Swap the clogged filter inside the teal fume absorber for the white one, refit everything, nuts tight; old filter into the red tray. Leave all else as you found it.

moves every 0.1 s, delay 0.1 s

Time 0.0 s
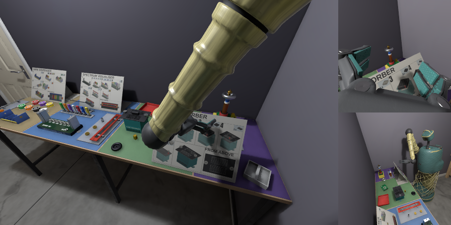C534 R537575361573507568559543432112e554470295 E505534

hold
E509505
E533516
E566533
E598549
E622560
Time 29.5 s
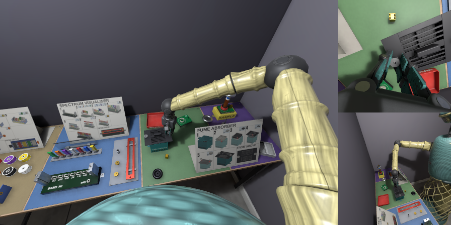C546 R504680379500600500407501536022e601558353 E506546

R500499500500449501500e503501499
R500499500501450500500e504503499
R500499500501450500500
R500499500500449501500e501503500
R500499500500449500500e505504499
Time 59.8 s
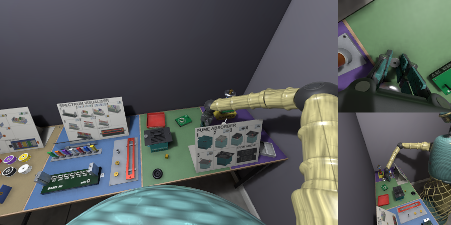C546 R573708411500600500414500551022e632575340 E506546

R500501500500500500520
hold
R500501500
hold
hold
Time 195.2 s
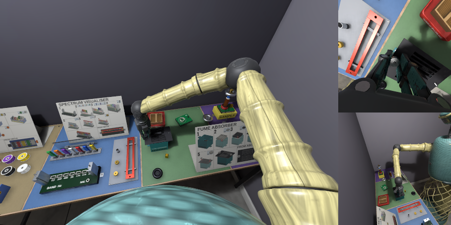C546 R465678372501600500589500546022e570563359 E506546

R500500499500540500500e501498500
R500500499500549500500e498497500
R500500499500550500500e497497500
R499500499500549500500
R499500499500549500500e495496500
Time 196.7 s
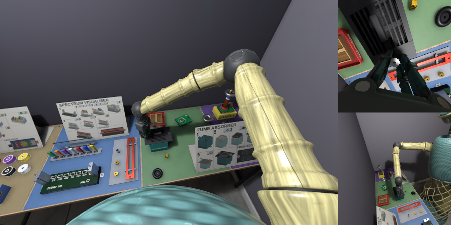C546 R465679371500600500446500416022e565555358 E506546

R499500500500549500500e494493499
R499500500500550500500
R499500500500550500500e492490498
R499500500500550500500
R499500500500547500500e491488497
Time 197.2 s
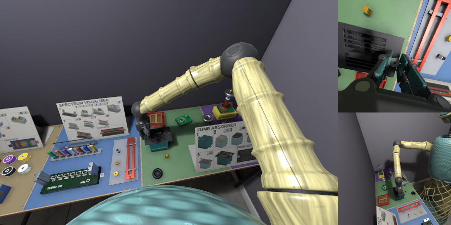C546 R465679371500600500400500495022e561550358 E506546

R499500500500531500500
hold
hold
hold
R500500500500501500520
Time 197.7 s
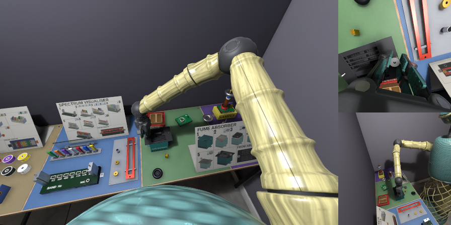C546 R465679371500600500408500539022e558547357 E506546

hold
hold
hold
R500500500
hold
hold
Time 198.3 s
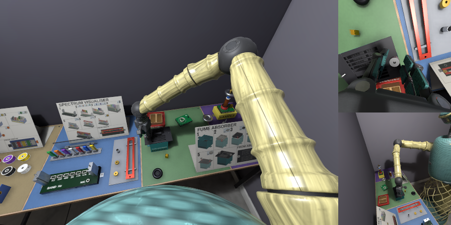C546 R465679371500600500408500540042e558547357 E506546

R500486500500488500500
R503472501500476500500e517491498
R517466505500466501500e533491497
R532469511500459500500e544491495
R542479515500457500500e548497494
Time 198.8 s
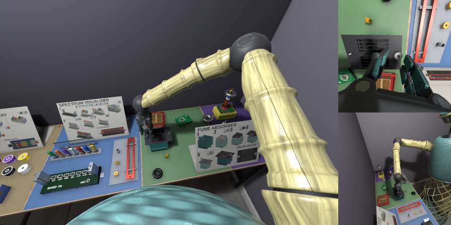C546 R471668373500600501400500500042e567544356 E506546

R546490516499457500500e549505494
R547498516499458500500e548508493
R548502517500458500500e545510492
R548505517501457499500e545515491
R548507517501457499500e546520490
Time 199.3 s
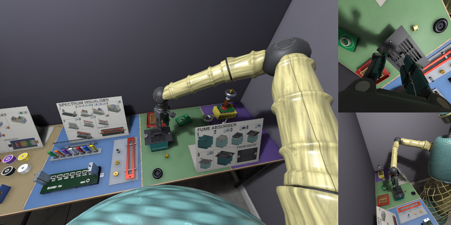C546 R496664383499600500432499426042e593545352 E506546

R547509516500458500500e542519489
R545510516500459500500e535515489
R544512515500460499500e530512489
R544512515500460499500e530513488
R544513515500459500500e530514487
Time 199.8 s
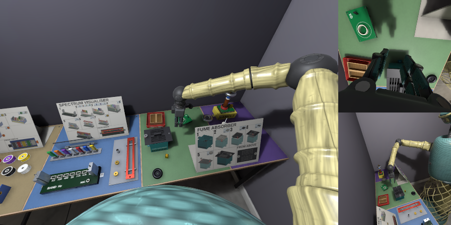C546 R521669392500600499506499400042e615554347 E506546

R544515515501459500500e527512487
R543516515501459500500e524513488
R542517514500460500500e523515488
R542517515500460500500e520515489
R542519515501459500500e517514490
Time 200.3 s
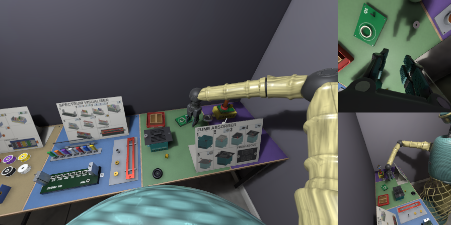C546 R546678401500600499574500433042e630563340 E506546

R541520514501459500500e516514490
R540522514501459500500e516517490
R538525513501460500500e513519492
R532527511501463499500e508519495
R524527508501468499500
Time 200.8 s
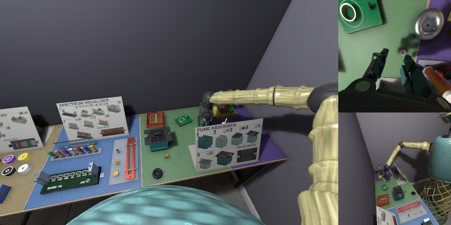C546 R568691409500600500600500505042e639572335 E506546

R513520505500478500500
R504510502500489500500
hold
R499500499
hold
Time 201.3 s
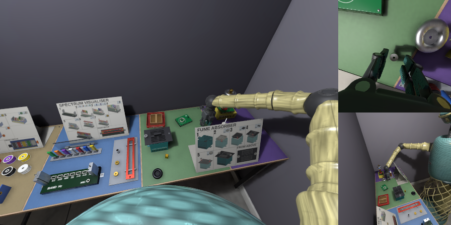C546 R573698411500600500595500532042e640578334 E506546

hold
hold
R499509499
R499519498e496512503
R499521499e497515502
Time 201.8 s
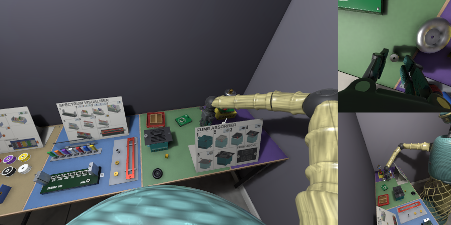C546 R573701411500600500595500532042e640578335 E506546

R500516500
R500508500
hold
hold
R499499499500500500460
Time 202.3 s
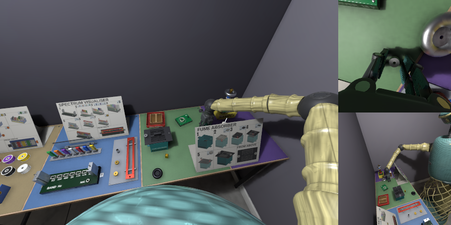C546 R573706411500600500595500532042e638582336 E506546

R500500499500500500460
R500500500500500500460
R500500500500500500470
hold
hold
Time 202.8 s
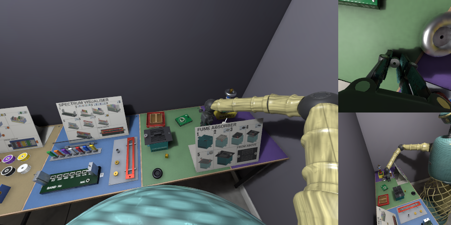C546 R573706411500600500595500532022e638582335 E506546

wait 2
R499486500500497500500
R498471499500494500500
R490461496500493500500
R479458491500491500500e501475499
R469461487500490499500e498478501
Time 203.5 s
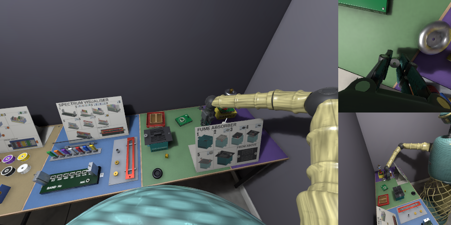C546 R571696410500600500592500538022e640575334 E506546

R462468484499490500500e492481505
R457474482499490500500e489484507
R456475482500491500500e486487509
R455477481500491500500e484486510
R455481480499490500500e480487512
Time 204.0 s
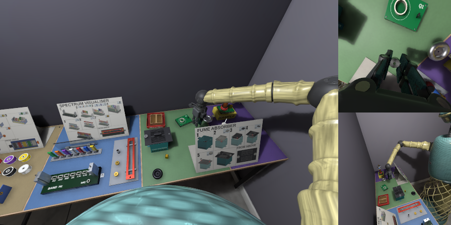C546 R550680401500600501583499555022e636566337 E506546

R453482481499490500500e478489513
R453485480499490500500e478493513
R453487480500490500500e475493514
R453490480500491501500e471495515
R451495479500491501500e470497515
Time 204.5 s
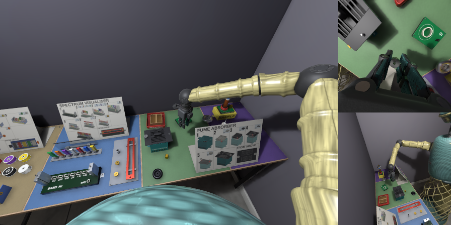C546 R525671389501600500571499570022e623561344 E506546

R454501480500491500500e469500515
R465510485500492500500e474508513
R478516490500494500500e483511509
R490513495500496501500e490509505
R497506498e498502501
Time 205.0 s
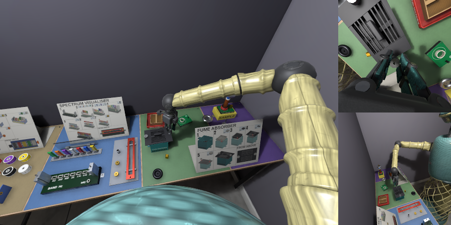C546 R505674380501600500560499580022e608562351 E506546

Re500501500
hold
hold
hold
hold
R500505500
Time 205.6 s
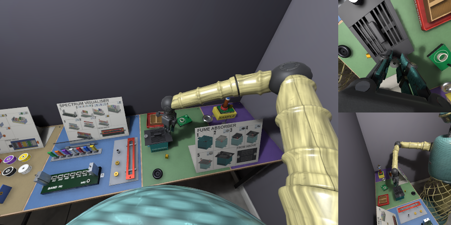C546 R504675379500600501559500581022e607563351 E506546

R500509500
R500510500
R500508500
R499507499
R500507500
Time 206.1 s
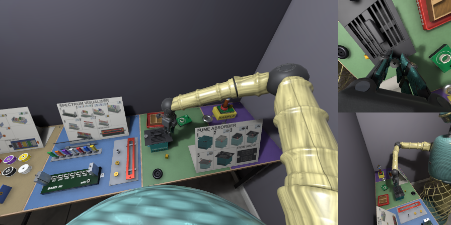C546 R504679379500600500558500581022e606565352 E506546

hold
hold
R500504500500521500500e501504500
R500504500500543500500e501505500
R500503500499550500500e501504500
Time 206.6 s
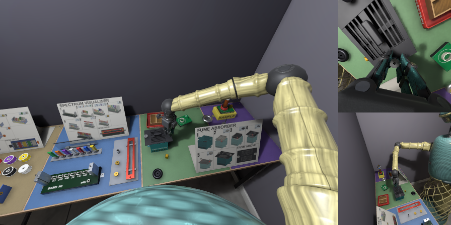C546 R504680379500600501569500573022e606566352 E506546

R500503500499551500500e501503500
R500503500500551500500e501503500
R500503500500551500500
R500503500499551500500e498504501
R500503500499551500500e501505500
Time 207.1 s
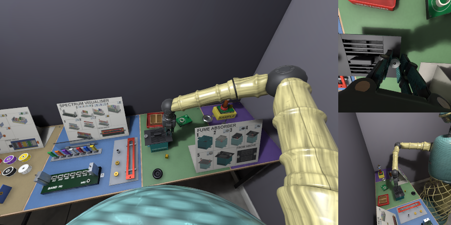C546 R503681379500600500599500485022e606566352 E506546

R500503500500550500500e500502500
R500503500500550500500e500503500
R500503500499551500500
R500503500499551500500e501502500
R500503500499551500500e501504500
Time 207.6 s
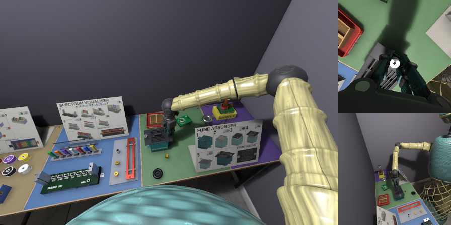C546 R504680379500600500544500410022e606566352 E506546

R500503500499551500500e501503500
R500503500500551500500e501505500
R500503500500551500500
R500503500499551500500e501504500
R500503500499551500500
